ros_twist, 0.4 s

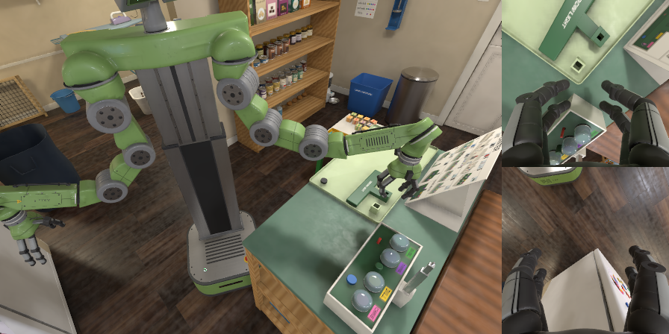R 189 -583 107, 0 0 -100, 100 -10 0, 126, tips 18 -74 147, 18 74 147, -18 74 147, -18 -74 147. L 354 677 155, 3 -1 -100, 38 93 0, 47, tips 19 31 146, 18 -31 147, -18 -31 147, -18 31 146. Base. Camera 801 99 853, -72 11 -69, 22 97 -8

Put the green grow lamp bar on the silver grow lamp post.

right_twist: {linear: {x: 0.000, y: 0.000, z: 0.000}, angular: {x: 0.00, y: 0.00, z: 0.00}}
right_gripper: {position: 0.126}
right_thumb: {thumb_x: 0.000, thumb_y: 0.000, thumb_z: 0.000}
right_index: {index_x: 0.000, index_y: 0.000, index_z: 0.000}
right_middle: {middle_x: 0.000, middle_y: 0.000, middle_z: 0.000}
right_ring: {ring_x: 0.000, ring_y: 0.000, ring_z: 0.000}
left_twist: {linear: {x: -0.087, y: 0.047, z: -0.048}, angular: {x: 0.00, y: -0.03, z: 0.71}}
left_gripper: {position: 0.047}
left_thumb: {thumb_x: 0.000, thumb_y: 0.000, thumb_z: 0.000}
left_index: {index_x: 0.000, index_y: 0.000, index_z: 0.000}
left_middle: {middle_x: 0.000, middle_y: 0.000, middle_z: 0.000}
left_ring: {ring_x: 0.000, ring_y: 0.000, ring_z: 0.000}
cmd_vel: {linear: {x: 0.000, y: 0.000}, angular: {z: 0.000}}
